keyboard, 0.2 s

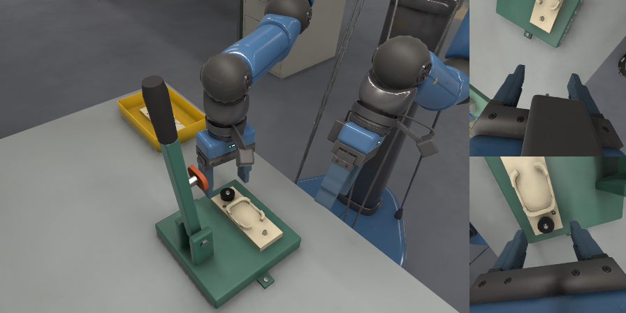R -15 504 498, -1 100 -2, -85 -2 -52, 70. L 168 446 417, -31 91 -27, 55 40 73, 72. Base. Camera 590, 0 66 75, 100 -1 0

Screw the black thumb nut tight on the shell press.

R> a17 r22 w20 k4 e3 j3
